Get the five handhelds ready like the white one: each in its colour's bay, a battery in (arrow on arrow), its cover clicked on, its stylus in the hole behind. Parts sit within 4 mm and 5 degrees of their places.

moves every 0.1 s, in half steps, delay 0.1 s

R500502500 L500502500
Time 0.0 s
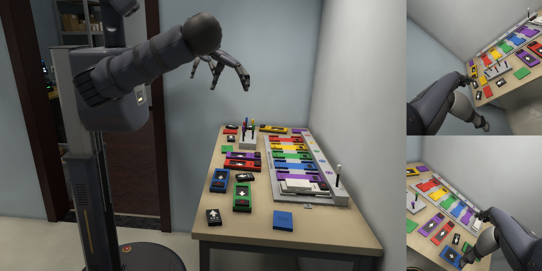C520 R522546505500600500600500494096t515488623i521606624m504606625r487607622l472604602e499501425 L499552611500600500400500506096t515512623i521394624m504394625r487393622l472396602e420556637

hold
Li501500500r500511501l500502501
Li502500500m501500500r500542494l502524507
Li502500500m502500500r502563467l506554496
Lr503549448l507560467
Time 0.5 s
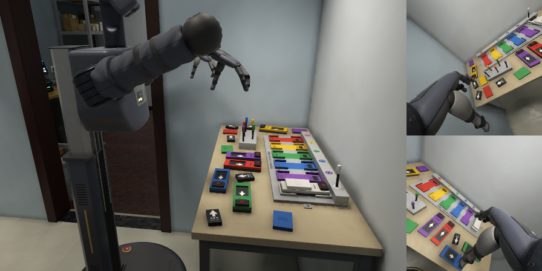C520 R522546505500600500600500494096t515488623i521606624m504606625r487607622l472604602e499501425 L499552611500600500400500506096t515512623i523395624m505394625r487426619l473413608e420556637

Ll505536455
Ll501509467
Ll500499485
Lr500500498l500499496
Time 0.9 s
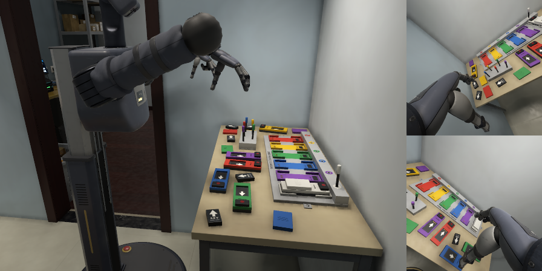C520 R522546505500600500600500494096t515488623i521606624m504606625r487607622l472604602e499501425 L499552611500600500400500506096t515512623i523394624m506394625r490461570l479462562e420556637

Lr500499496l500499497 B501500496
B502500487
B504500473
R501502496 B506500460
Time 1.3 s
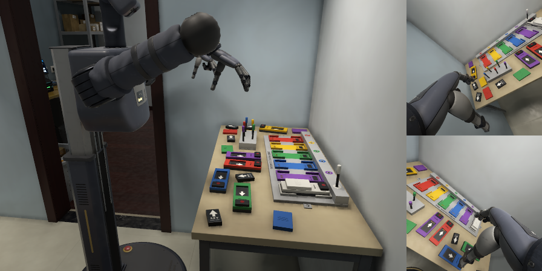C520 R523546502500600500600500491096t515488623i521606624m504606625r487607622l472604602e498501424 L502552609500600500400500508096t515512623i523394624m506394625r490460567l478461560e422556637

L503500495 B507500448
L503500495 B509499439
R499502496 L501502496 B510499433
B510499429
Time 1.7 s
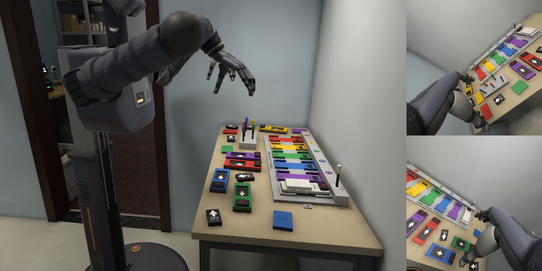C520 R525546480500600500596500472096t515488623i521606624m504606625r487607622l472604602e484501407 L525552589500600500404500528096t515512623i523394624m506394625r490460567l478461559e454556631

B511499427
B511499427
B510499430
B509499435
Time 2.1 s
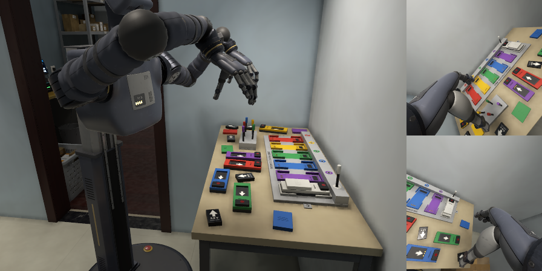C520 R521546455500600500587500452096t515488623i521606624m504606625r487607622l472604602e466501393 L546552561500600500412500548096t515512623i523394624m506394625r490460567l478461559e485556618

L498500500 B509499442
B508500452
R500502502 B505500464
L499502504 B503500476
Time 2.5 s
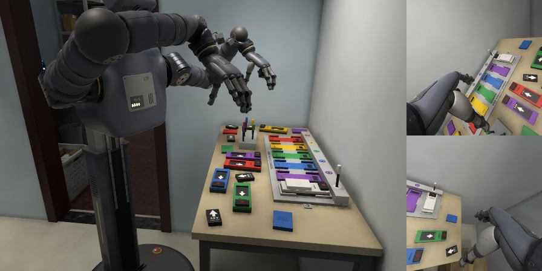C520 R516547438500600501579500439096t515488623i521606624m504606625r487607622l472604602e452501385 L557552539500600500421500561096t515512623i523394624m506394625r490460567l478461559e505556606

R499500504 B502500489
R499500504
hold
L500502502
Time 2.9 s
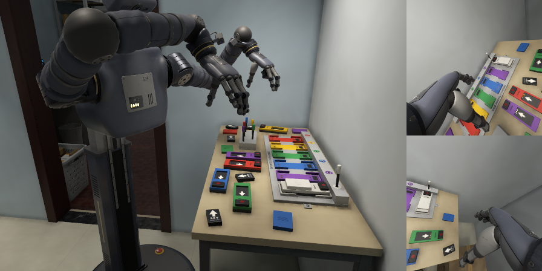C520 R515546437500600500578500437096t515488623i521606624m504606625r487607622l472604602e450501385 L557552537500600500422500562096t515512623i523394624m506394625r490460567l478461559e508556604

hold
hold
hold
hold
L501502506500496500500t500494501i500508501m500507500
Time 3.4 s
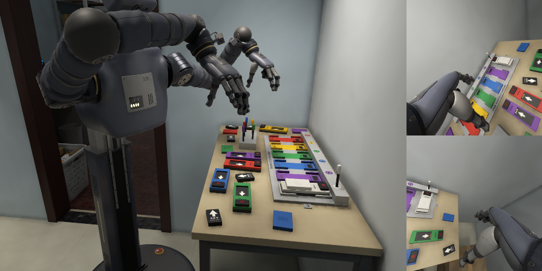C520 R515546436500600500578500437096t515488623i521606624m504606625r487607622l472604602e450501385 L557552537500600500422500562096t515512623i523394624m506394625r490460567l478461559e507556604

L506502515500492500500t500488501m500512500
L515502536500478500500t500492501i500507500
L527502559500462500500t500495500i501505500
L540502589500444500500t500496500i500503500r500500499
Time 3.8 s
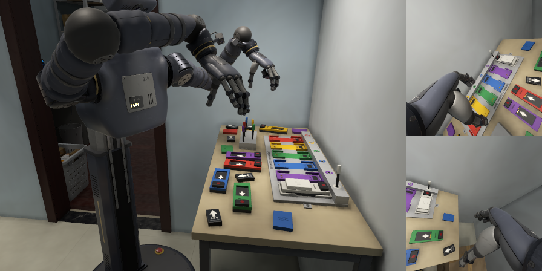C520 R515546436500600500578500437096t515488623i521606624m504606625r487607622l472604602e450501385 L560552543500600500415500552083t515502624i523404625m506405625r490460567l478461559e505558604

L547502610500432500500t500489501i500505501m500505500r500500497l501500498
L551502619500426500500t500499500i500501500m500501500r500499500l501500500e480498509
L553502621502424500500t500503500i500499500r500500501
L554500623502424500500
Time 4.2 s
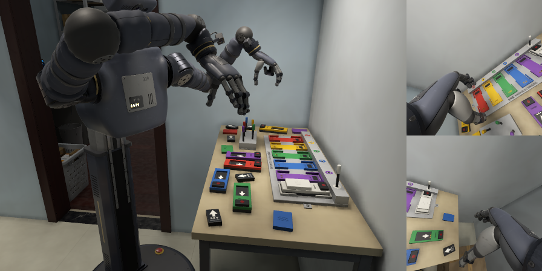C520 R515546437500600500578500437096t515488623i521606624m504606625r487607622l472604602e450501385 L569552564500600499401500510072t515495625i523408626m506408625r490460565l479461558e502559605

L554500623502422500500
L554504623502422500500e513472503
L554508623502422500500e517468502
L554524623504424499500e520470499
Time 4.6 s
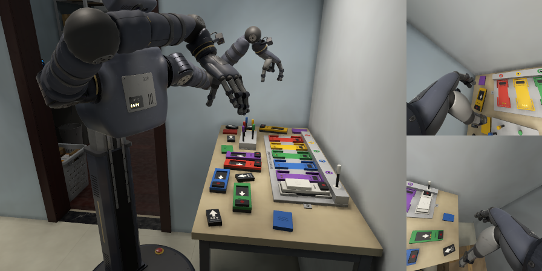C520 R515546436500600500578500437096t515488623i521606624m504606625r487607622l472604602e450501385 L581552591500600498411499454079t515500625i523406626m506407625r490460566l479461559e503556606

L553548619504426501500
L547576604502434500500
L539598585502446500500e516508490
L526610558504464499500e504518493
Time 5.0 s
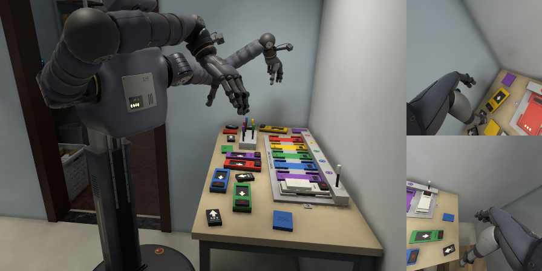C520 R515546436500600500578500437096t515488623i521606624m504606625r487607622l472604602e450501385 L591562616499600499448499415079t515500625i523406626m506407625r490460566l479461559e508551605

L516614531501480498500e493522498
L505616513501492498500e484524502
L500614502e482524502
L500612498e486520501
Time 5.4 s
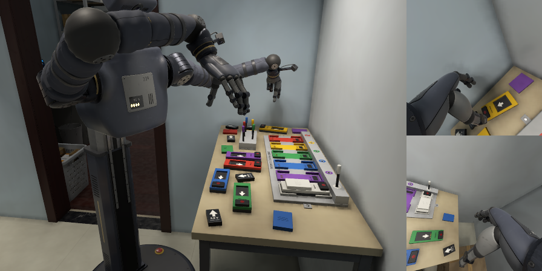C520 R515546437500600500578500437096t515488623i521606624m504606625r487607622l472604602e450501385 L595586625500600500465500406079t515500625i523406626m506407625r490460566l479461559e507555604

L500610498e491520498
L500600500e495520495
L500584500e501512496
L500554500e503506497
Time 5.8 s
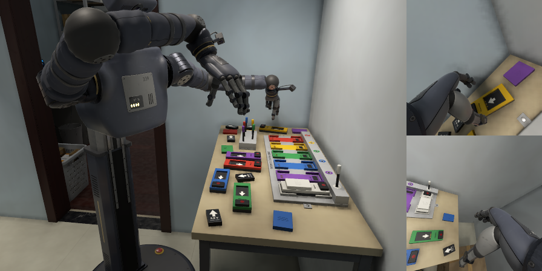C520 R515546437500600500578500437096t515488623i521606624m504606625r487607622l472604602e450501385 L595610625500600500465500406079t515500625i523406626m506407625r490460566l479461559e505559604

L500526498e503506497
hold
hold
hold
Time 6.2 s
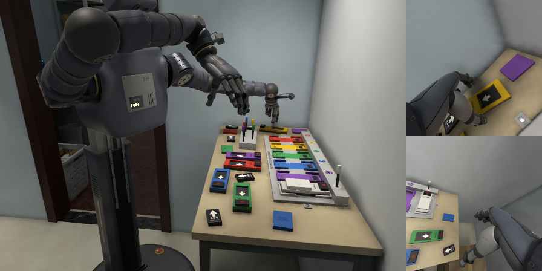C520 R515546436500600500578500437096t515488623i521606624m504606625r487607622l472604602e450501385 L595617625500600500465500406079t515500625i523406626m506407625r490460566l479461559e505560603

L497510503t500496500i500504500m500505500
L495520503
L496530501i500504500m500505500
L498534500t500497500i500504500m500505500
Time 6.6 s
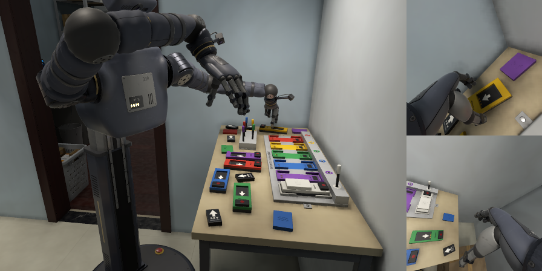C520 R515546437500600500578500437096t515488623i521606624m504606625r487607622l472604602e450501385 L595620625500600500465500406072t515497625i523410626m506411625r490460566l479461559e505562603

L498530500500498500500t500496500i500504500m500505500
L498522500i500504500m500505500
L500512498t500496500i500504500m500505500
Lt500497500i500504500m500505500
